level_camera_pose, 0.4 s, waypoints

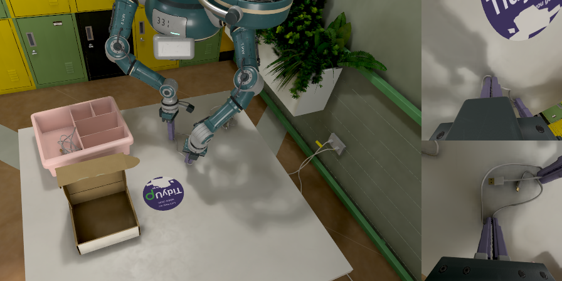R -61 996 951, 7 99 -11, -29 -9 -95, 3. L 14 992 826, -17 95 28, -98 -19 5, 3. Camera 1762, 7 72 69, 99 -10 0
R485749488507599489471491405003 L503748456483595528402481505003

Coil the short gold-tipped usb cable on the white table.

R485749487508599487456491411000 L502748459481593532402484490000
